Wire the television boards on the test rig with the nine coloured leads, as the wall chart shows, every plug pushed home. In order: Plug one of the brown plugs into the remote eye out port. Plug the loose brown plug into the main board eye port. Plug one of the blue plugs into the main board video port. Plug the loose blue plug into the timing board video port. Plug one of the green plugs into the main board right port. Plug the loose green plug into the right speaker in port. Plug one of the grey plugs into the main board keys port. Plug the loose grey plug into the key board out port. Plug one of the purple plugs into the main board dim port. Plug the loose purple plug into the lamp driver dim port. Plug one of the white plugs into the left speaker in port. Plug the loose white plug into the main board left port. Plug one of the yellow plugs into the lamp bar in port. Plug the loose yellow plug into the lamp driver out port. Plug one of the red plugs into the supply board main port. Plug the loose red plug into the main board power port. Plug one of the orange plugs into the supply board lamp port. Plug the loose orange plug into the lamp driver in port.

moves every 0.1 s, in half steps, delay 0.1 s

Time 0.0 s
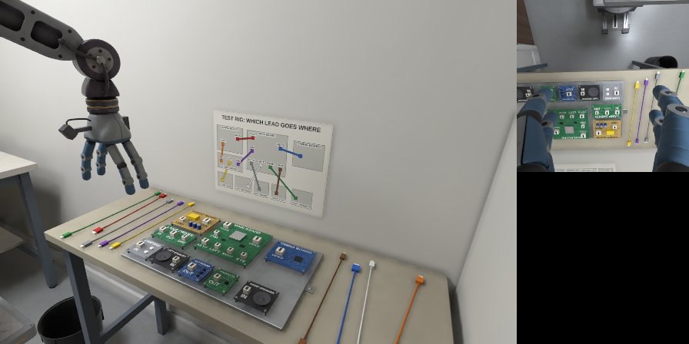C520 R422567404500600500413500548126t518426647i518574647m482574647r482426647e351471350

hold
B501500495
B504500483
B509500467
B514500450
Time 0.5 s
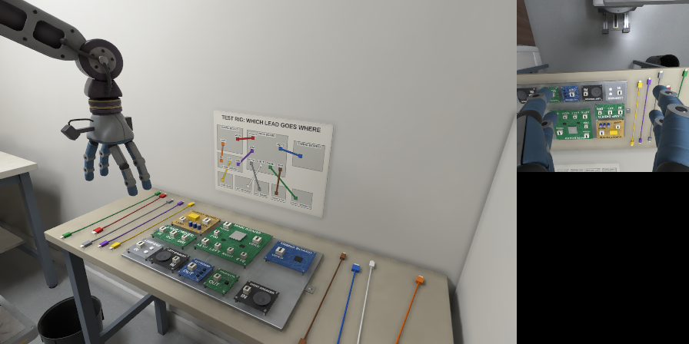C520 R426567402500600501414500551126t518426647i518574647m482574647r482426647e353471349

B518501437
B520502428
B520503425
B520503426
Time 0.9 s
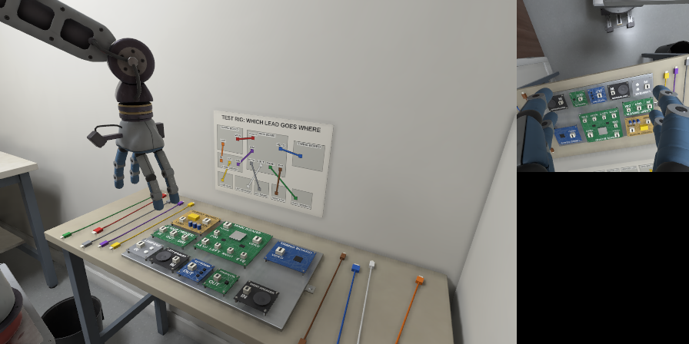C520 R448567387500600501424500565126t518426647i518574647m482574647r482426647e365471349

B518504431
B516505441
B511504454
B507502471
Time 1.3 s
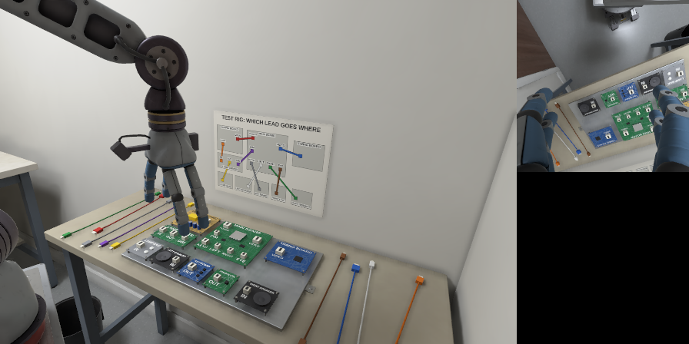C520 R467567369500600501437500578126t518426647i518574647m482574647r482426647e379471346

B503501487
hold
hold
hold
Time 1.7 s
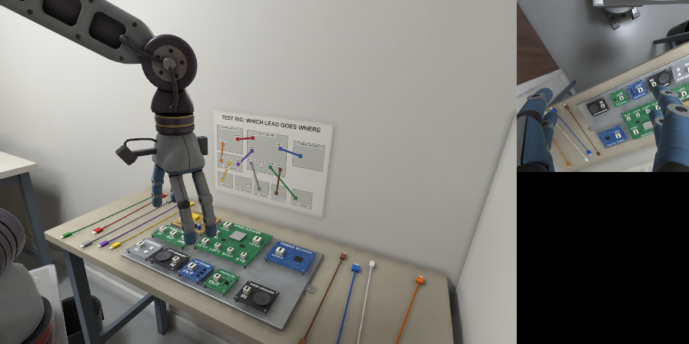C520 R470567365500600500440500580126t518426647i518574647m482574647r482426647e383471345

hold
R501500501
R514504509497496494500t500504500i500496500m500496500r500504500
R529510520493494487500t500507500i500493500m500493500r500507500
R548518535488490478500t500510500i500490500m500490500r500510500
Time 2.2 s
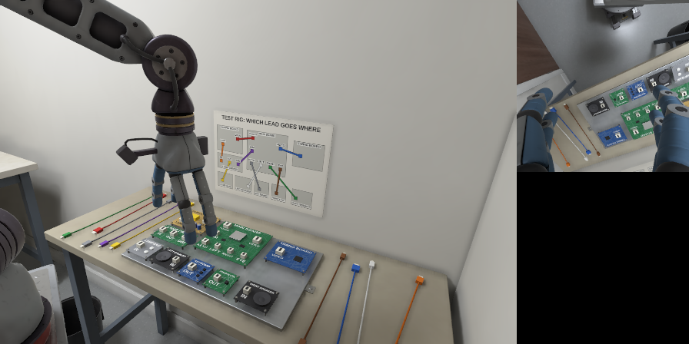C520 R471567366502600500440501580126t518427647i518573647m482573647r482427647e383471345

R563524545487488471500t500510500i500490500m500490500r500510500
R581532559487486463500t500509500i500489500m500489500r500511500
R594536566489484456500t500507500i500489500m500489500r500511500
R603540574492484453500t500505500i500489500m500489500r500511500
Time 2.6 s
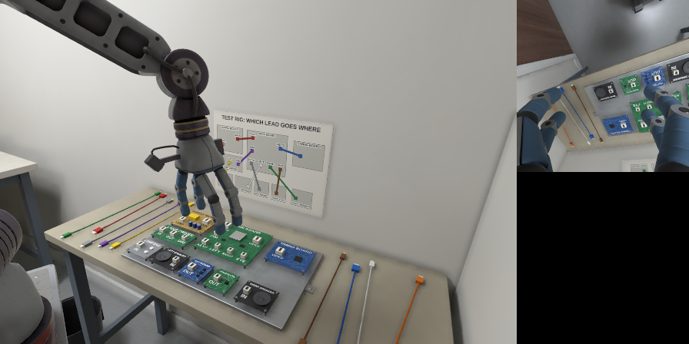C520 R483572374520598492436519574105t518439647i518560647m482560647r482440647e390471347

R605540572498486453500t500505500i500489500m500489500r500511500
R606540571507486455500t500506500i500489500m500489500r500511500
R605538569516484461500t500507500i500489500m500489500r500511500
R606540568525484471500t500508500i500489500m500489500r500511500
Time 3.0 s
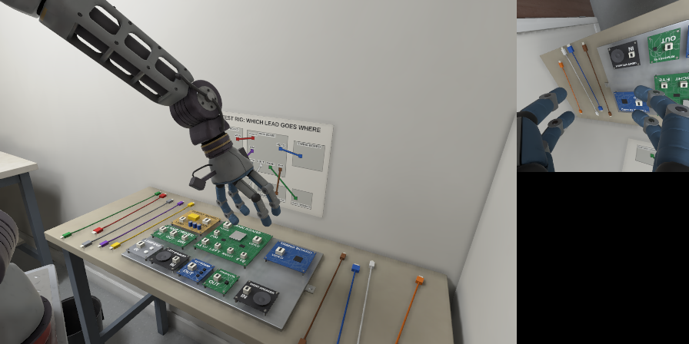C520 R505579389550587493438541567085t518446647i518547647m482547647r482453647e404472355

R608540567531484480500t500509500i500489500m500489500r500511500
R611538564536482486500t500509500i500488500m500488500r500512500
R612536563536482489500t500509500i500488500m500488500r500512500
R612536560537482490500t500509500i500488500m500488500r500512500
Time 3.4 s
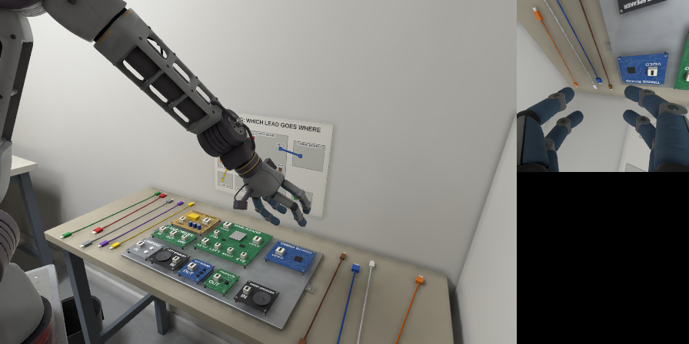C520 R526587403562577515437537568062t518457647i518535647m482535647r482465647e421478362

R611538558537480490500t500510500i500488500m500488500r500512500
R611538555539480492500t500510500i500494500m500494500r500506500
R610546554538478494500t500511500i500495500m500495500r500505500
R603560549535476500500t500511499
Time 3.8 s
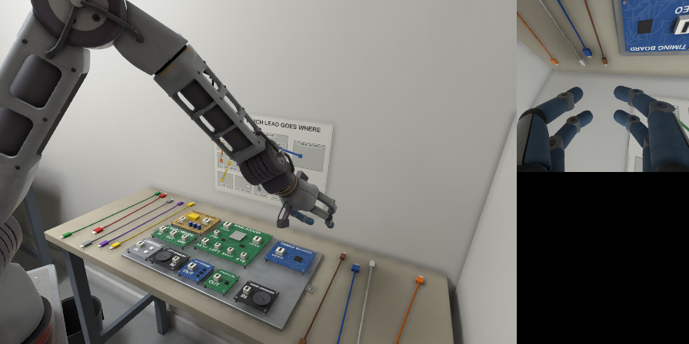C520 R547595417562567542429524567037t518468647i518522647m482522647r482478647e443489367

R590572542531476507500t500505499i500492498m500492498r500508498
R568576530525478512500t500514495i500478491m500478491r500522491
R546570517518482513500t500502500i500501500m500501500r500499500
R531556507511488509500t500504499i500498499m500498499r500502499
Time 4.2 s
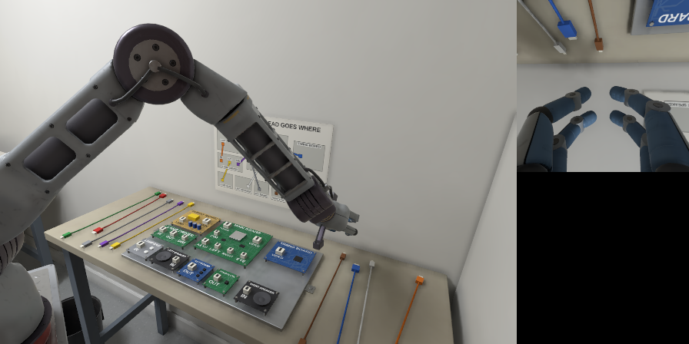C520 R564608427550558564419507558018t518479646i518513645m482513645r482487645e464508368

R520538506505492506500t500497502i500512504m500512504r500488504
R511520503503496503500
hold
Rt500499501
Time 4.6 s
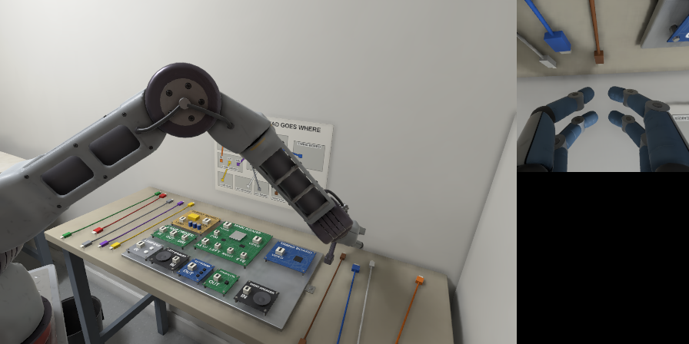C520 R568617428543557570415500552019t518481646i518516646m482517646r482483646e472518368

hold
hold
R500512497
R499524496500498500500
R499536493500496500500
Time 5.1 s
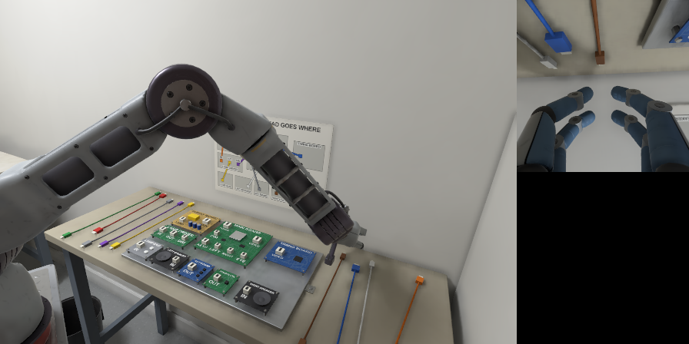C520 R568617428543557570415500552022t518480647i518519646m482519647r482481647e473518367

R499536493500496500500
R500540494
R500538497500498500500
R500530500
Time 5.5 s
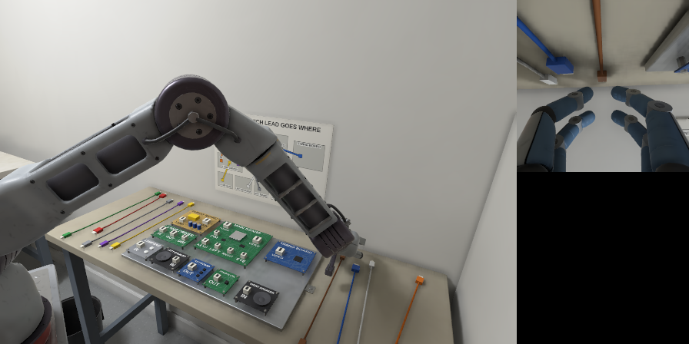C520 R568625427541557571414500550022t518480647i518519646m482519647r482481647e476523367

R500518500
hold
R500502500
hold
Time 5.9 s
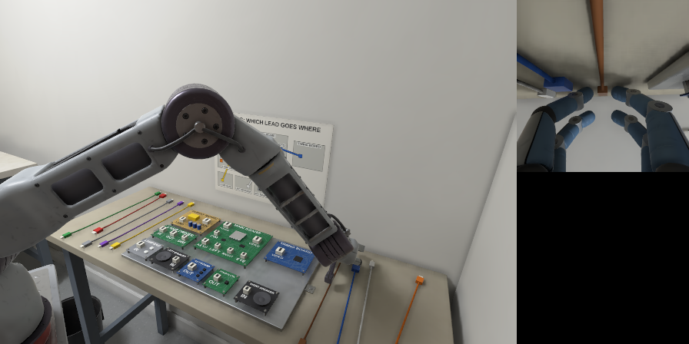C520 R568629427541557571413500550022t518481647i518519646m482519647r482481647e477526367

Ri500501500
hold
Rt500504500i500497500m500497500r500503500
R500502500t500505500i500496500m500495500r500505500
Rt500505500
Rt500505500i500495500m500495500r500505500
Rt500505500i500495500m500495500r500505500
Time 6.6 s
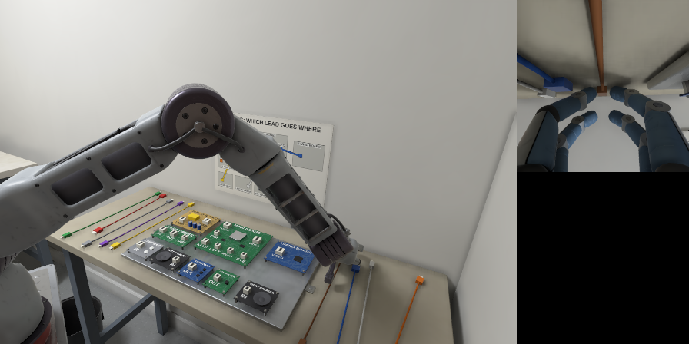C520 R568629427541557571413500550016t518485647i518517647m482515647r482485647e477526367

Rt500505500i500495500m500495500r500505500
Rt500506500i500495500m500495500r500505500
Rt500500499i500499500m500495500r500505500
Rm500495500r500505500
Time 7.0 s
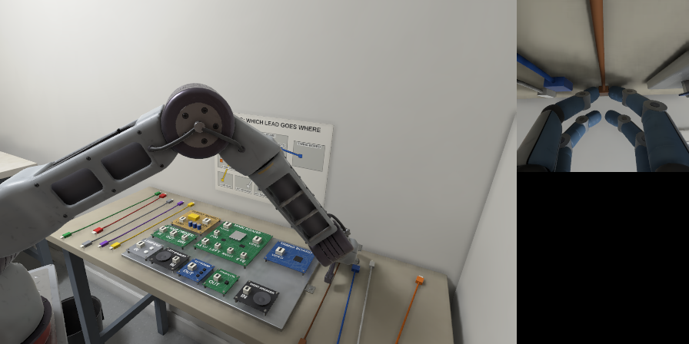C520 R568629427541557571413500550010t518489648i518515647m482510647r482490647e477526367

Rt500503499i500497499m500499500r500501500
Rt500519492i500477489m500480489r500520489
Rt500531483i500459474m500463473r500537473
Rt500538473i500449458m500455458r500545458
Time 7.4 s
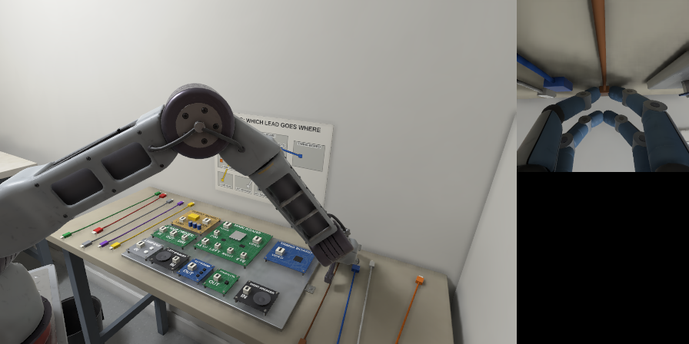C520 R568629427541557571413500550007t518491646i518515647m482505646r482495646e477526367

Rt500536474m500456460r500544460
Rr500543461
Rt501534475i500449460m500457462
hold
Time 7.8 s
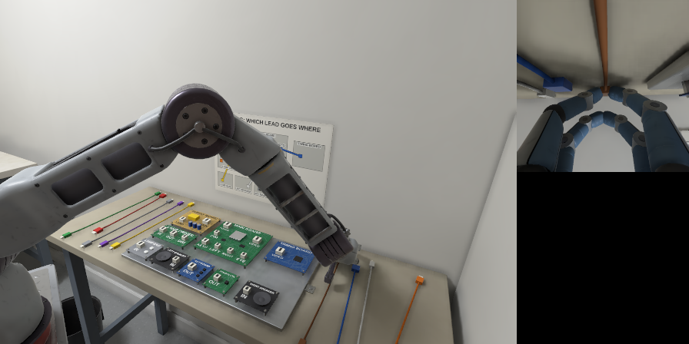C520 R568629427541557571413500550006t518493646i518515646m482504645r482496645e477526367

hold
Rm500491494r500509494
Ri500449459m500512501r500488501
Rm500512501r500488501
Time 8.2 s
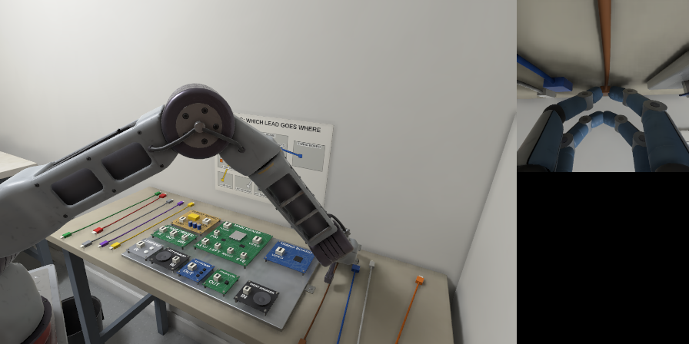C520 R568629427541557571413500550006t519493646i518515647m482505645r482495645e477526367

Rm500514502r500486502
Rm500514502r500486502
hold
hold
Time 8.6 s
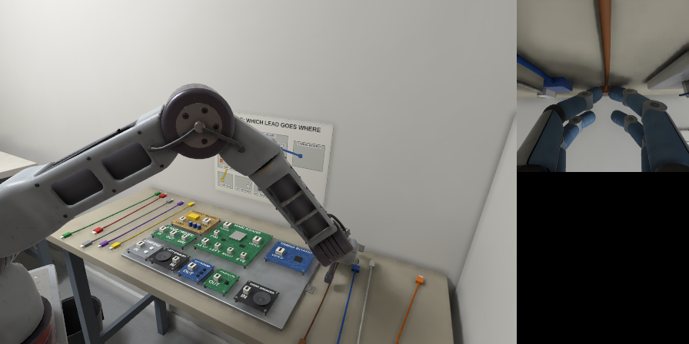C520 R568629427541557571413500550006t519493646i518515647m482521646r482479646e477526367

hold
hold
R499496499
R497488494
R495472491
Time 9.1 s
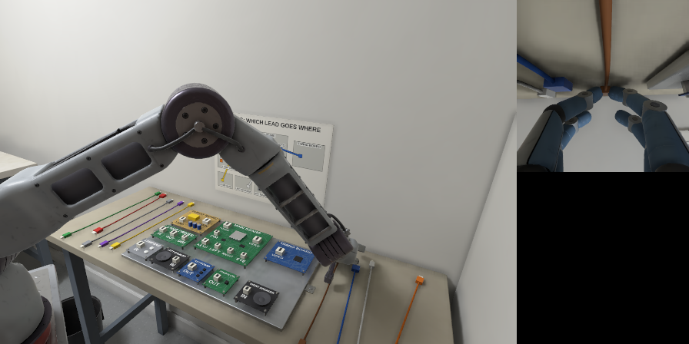C520 R568629427541557571413500550006t519493646i518515647m482524647r482476647e477526367

R492460486500500497500
R488448481502498496500
R485436475504494496500
R483424467507484496500
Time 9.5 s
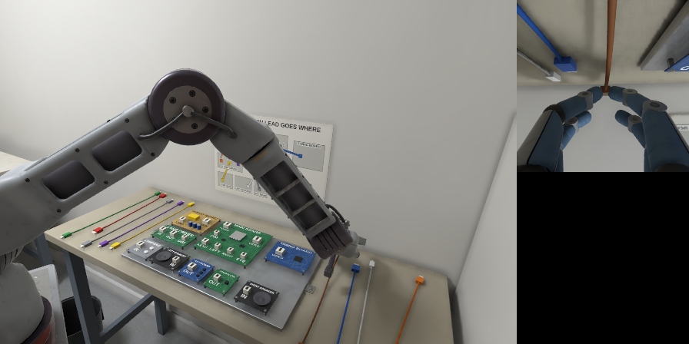C520 R566620424541556572413501549006t519493646i518515647m482525647r482475647e474520365

R479412460509472495500
R476400454509460495500
R474390448506452495500
R474384445499448496500
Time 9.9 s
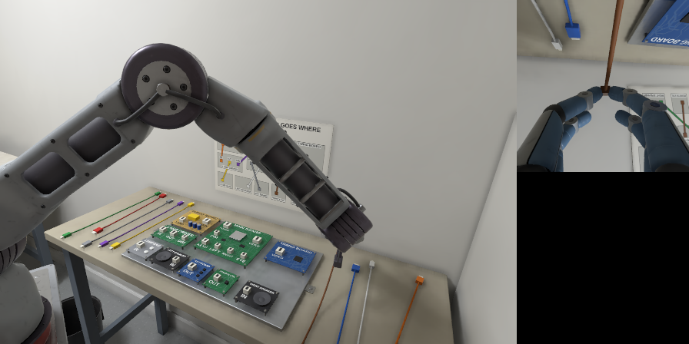C520 R561602416527550582405502530006t519493646i518515647m482525647r482475647e470512357

R472378447493446493500
R475378452486448491500
R479382457481452491500
R482392462478460491500
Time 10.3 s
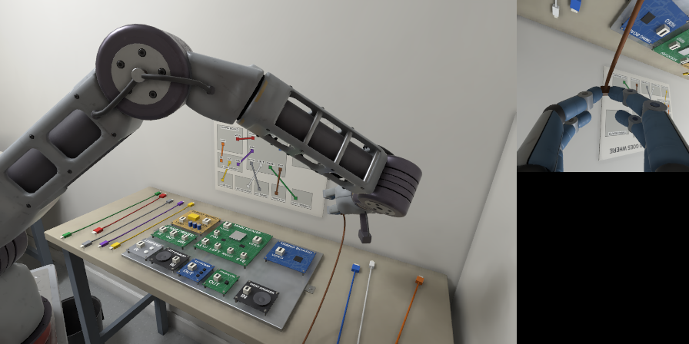C520 R555578405501555583400508495006t519493646i518515647m482525647r482475647e467508350

R484404468476464492500
R484422471475468496500
R483446472472472499500
R480466472469476504500
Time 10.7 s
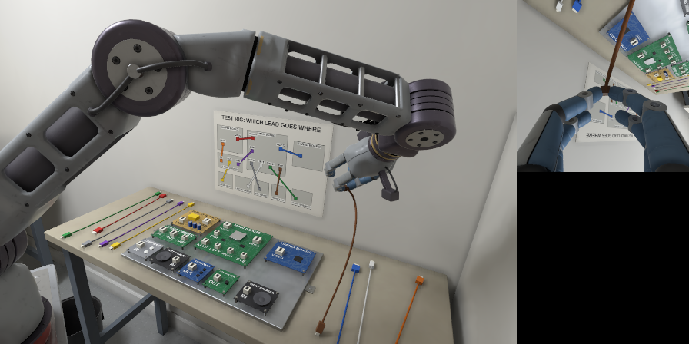C520 R551560398485569571405510470006t519493646i518515647m482525647r482475647e466507349

R477482475467478509500
R481498485468478510500
R479504498473480509500
R480508510480482505500
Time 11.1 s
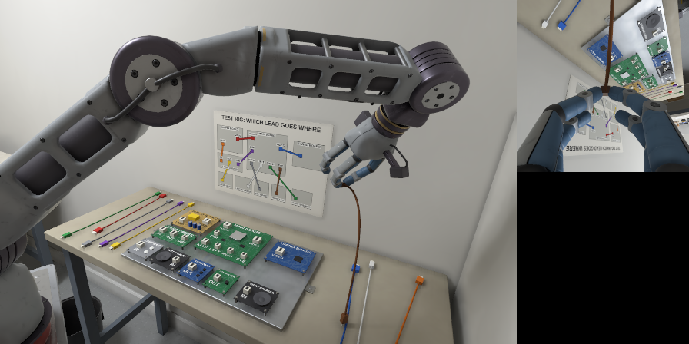C520 R547558393472581551411498455006t519493646i518515647m482525647r482475647e469510353

R480506516489486500500
R481504520496488493500
R477500519500492489500
R471500513502496487500
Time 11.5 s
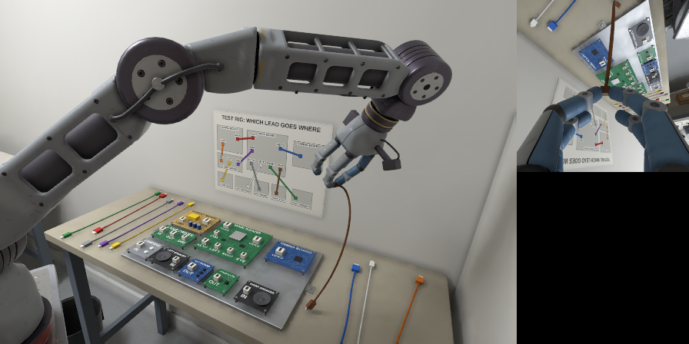C520 R543559396469585542415496447006t519493646i518515647m482525647r482475647e469510357

R467504506502500487500
R461510493502504490500
R454518483500506494500
R449526474500508497500
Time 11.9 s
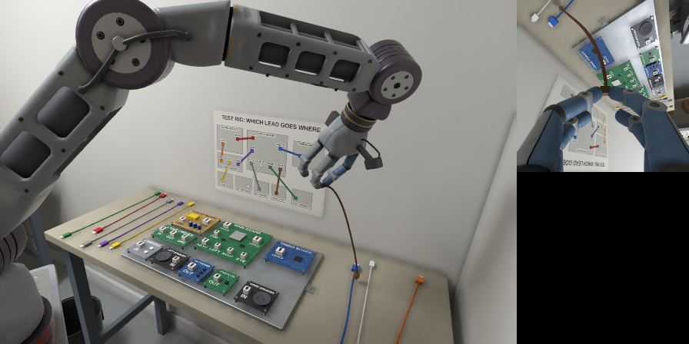C520 R536560397476587544415503448006t519493646i518515647m482525647r482475647e459499357

R447532472499508499500
R445534472503508497500
R444536478509506492500
R444536484513508485500
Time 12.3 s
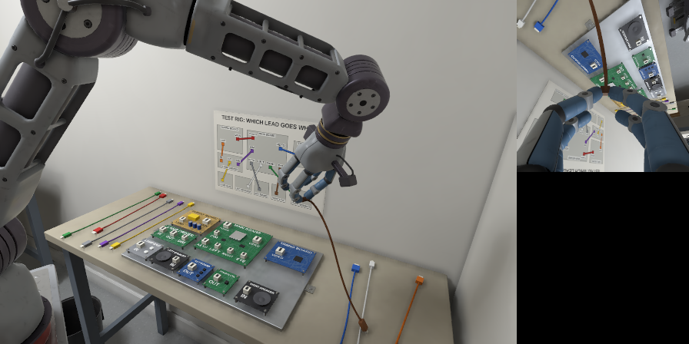C520 R525567391480586546412505453006t519493646i518515647m482525647r482475647e448490353

R444534489516508479500
R445534494517510471500
R445532499516512464500
R445530505513512458500
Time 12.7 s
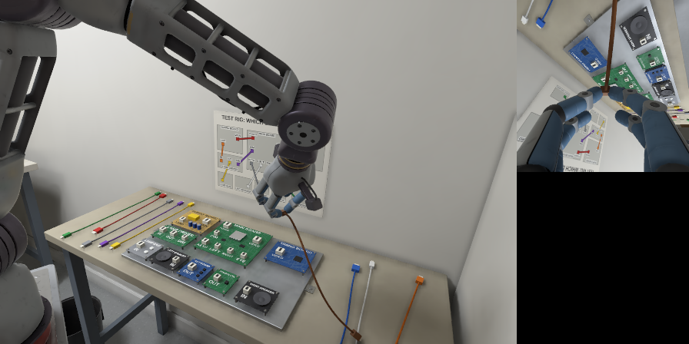C520 R515574389497582557412525460006t519493646i518515647m482525647r482475647e433482349

R447532508506512454500
R451534509499512452500
R454536512492510450500
R457538512481508453500
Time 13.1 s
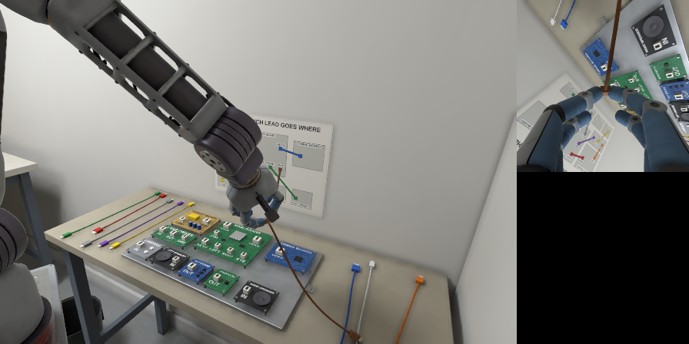C520 R506580391528576559422553468006t519493646i518515647m482525647r482475647e415475348

R458538514468504456500
R460542513451498464500
R463544513435492470500
R464548514420486476500
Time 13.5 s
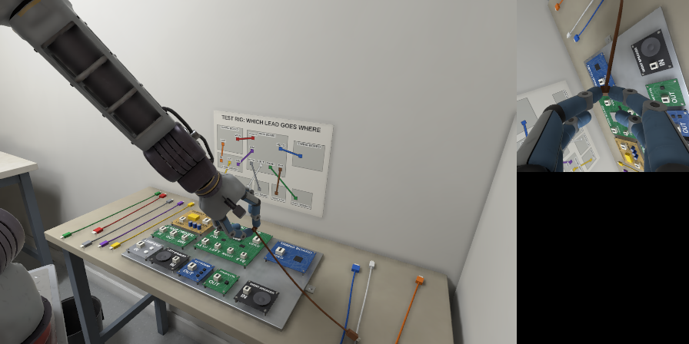C520 R498588393550577539438563454006t519493646i518515647m482525647r482475647e403472350

R461556514406482478500
R463564513403482489500
R464560511409488505500
R467558511423494517500
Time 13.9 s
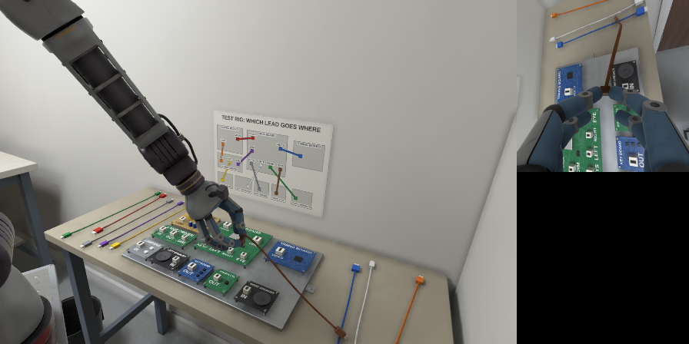C520 R490599395558581495453529417006t519493646i518515647m482525647r482475647e406473360

R466556513450500516500
R470554512476504509500
R474548507494504505500
R478546509500502506500
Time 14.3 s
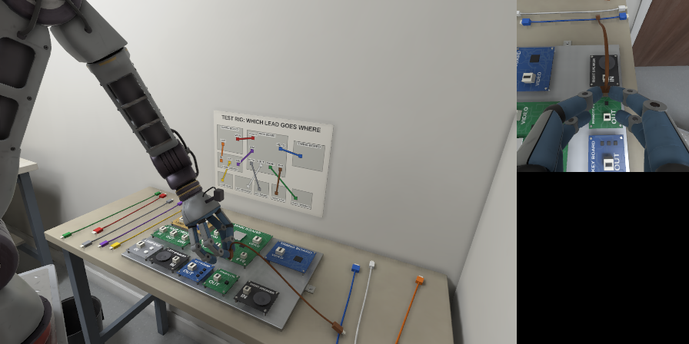C520 R483611397551581470451498413006t519493646i518515647m482525647r482475647e416480377

R483540508500500506500
R487534507497498506500
R491522502496498504500
R494514500
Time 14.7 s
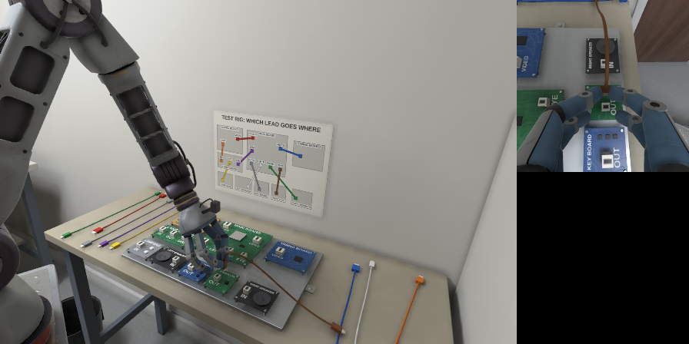C520 R480618398548582469451495413006t519493646i518515647m482525647r482475647e419483383

hold
R500502500
hold
hold
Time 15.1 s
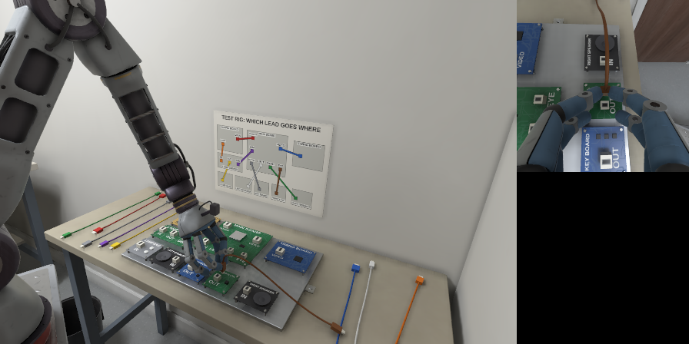C520 R480620398548582468452494413006t519493646i518515647m482525647r482475647e420484385

hold
R496502501501500504500
R493504504504502507500
R490504507505502509500
R490504507505502509500
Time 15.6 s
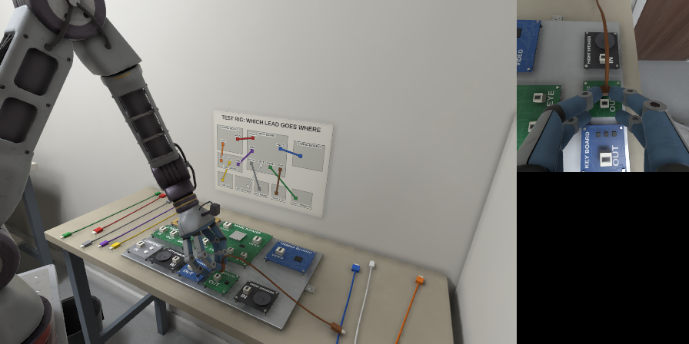C520 R479620398545584469451494413006t519493646i518515647m482525647r482475647e420484384

R490504504502502509500
R491504502501500507500
R494506503501500504500
R499508501
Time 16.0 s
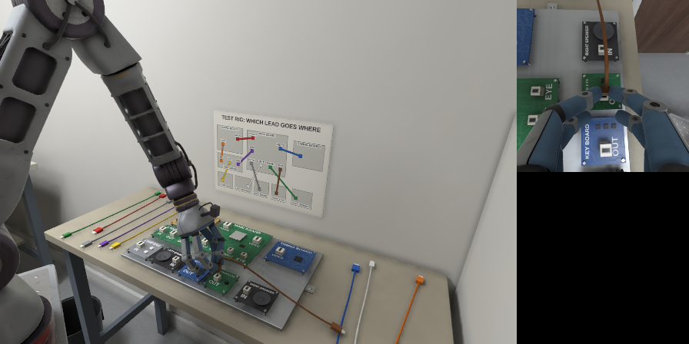C520 R477621399540587471451493413006t519493646i518515647m482525647r482475647e420484384

R500510500
R500508500
R500508500503500503500
R500508500505500509500
